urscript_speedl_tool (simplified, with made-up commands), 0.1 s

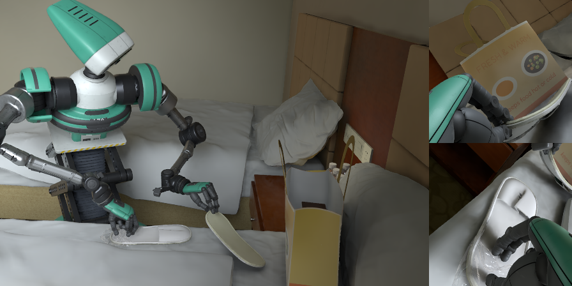R -273 800 1285, -4 100 0, 99 4 15, 24, tips 15 27 125, 23 67 126, 6 66 125, -10 40 66, -21 39 59. L 36 726 1336, 64 65 -41, -55 76 34, 0, tips 14 -35 124, 23 -46 124, 6 -47 125, -10 -43 56, -22 -42 51. Camera 819, 2 34 94, 100 -5 0

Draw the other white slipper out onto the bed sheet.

right: speedl(in_tool([0.000, 0.000, 0.000, 0.00, 0.00, 0.00]), a=5)
right: rq_move(189)
right: set_thumb([0.000, 0.000, 0.000])
right: set_index([0.000, 0.000, 0.000])
right: set_middle([0.000, 0.000, 0.000])
right: set_ring([0.000, 0.000, 0.000])
right: set_little([0.000, 0.000, 0.000])
left: speedl(in_tool([0.009, 0.085, 0.025, 0.00, 0.00, 0.00]), a=5)
left: rq_move(255)
left: set_thumb([0.000, 0.000, 0.000])
left: set_index([0.000, 0.000, 0.000])
left: set_middle([0.000, 0.000, 0.000])
left: set_ring([0.000, 0.000, 0.000])
left: set_little([0.000, 0.000, 0.000])
